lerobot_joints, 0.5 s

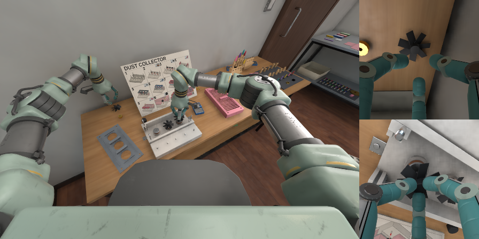R joints 83 10 -92 77 -124 99 97, 535 4 73, -3 6 -100, -49 87 7, 11, tips 0 -12 145, 13 7 146, -12 7 145. L joints 77 38 -73 48 -140 100 45, 654 425 83, 12 7 -99, 38 92 11, 31, tips 0 24 146, 20 -12 146, -21 -12 147. Torso joints 344. Base. Head 0 52. Camera 103 2 591, 61 0 -79, 0 -100 0
{"right_j1.pos": 82.7, "right_j2.pos": 10.4, "right_j3.pos": -92.5, "right_j4.pos": 76.9, "right_j5.pos": -123.7, "right_j6.pos": 98.9, "right_j7.pos": 96.6, "right_grip.pos": 8, "right_thumb_x.pos": 0.0, "right_thumb_y.pos": -12.2, "right_thumb_z.pos": 144.8, "right_index_x.pos": 12.6, "right_index_y.pos": 6.9, "right_index_z.pos": 145.7, "right_middle_x.pos": -12.3, "right_middle_y.pos": 6.6, "right_middle_z.pos": 145.2, "left_j1.pos": 77.2, "left_j2.pos": 37.9, "left_j3.pos": -72.5, "left_j4.pos": 47.5, "left_j5.pos": -139.7, "left_j6.pos": 100.5, "left_j7.pos": 44.6, "left_grip.pos": 22, "left_thumb_x.pos": 0.0, "left_thumb_y.pos": 23.5, "left_thumb_z.pos": 146.4, "left_index_x.pos": 20.3, "left_index_y.pos": -12.1, "left_index_z.pos": 146.5, "left_middle_x.pos": -20.6, "left_middle_y.pos": -12.0, "left_middle_z.pos": 146.6, "t1.pos": 343.6, "forward.pos": 0.0, "left.pos": 0.0, "turn_left.pos": 0.0, "pan.pos": 0.0, "tilt.pos": 51.9}

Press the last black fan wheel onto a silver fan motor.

{"right_j1.pos": 82.7, "right_j2.pos": 10.4, "right_j3.pos": -92.5, "right_j4.pos": 76.9, "right_j5.pos": -123.7, "right_j6.pos": 98.9, "right_j7.pos": 96.6, "right_grip.pos": 0, "right_thumb_x.pos": 1.0, "right_thumb_y.pos": -5.7, "right_thumb_z.pos": 141.6, "right_index_x.pos": -5.3, "right_index_y.pos": 0.8, "right_index_z.pos": 135.7, "right_middle_x.pos": 4.5, "right_middle_y.pos": 0.4, "right_middle_z.pos": 135.8, "left_j1.pos": 75.0, "left_j2.pos": 36.8, "left_j3.pos": -71.7, "left_j4.pos": 45.3, "left_j5.pos": -139.3, "left_j6.pos": 97.6, "left_j7.pos": 45.0, "left_grip.pos": 22, "left_thumb_x.pos": 0.0, "left_thumb_y.pos": 23.7, "left_thumb_z.pos": 146.5, "left_index_x.pos": 20.7, "left_index_y.pos": -12.1, "left_index_z.pos": 146.6, "left_middle_x.pos": -20.5, "left_middle_y.pos": -11.7, "left_middle_z.pos": 146.6, "t1.pos": 343.6, "forward.pos": 0.0, "left.pos": 0.0, "turn_left.pos": 0.0, "pan.pos": -0.1, "tilt.pos": 51.9}
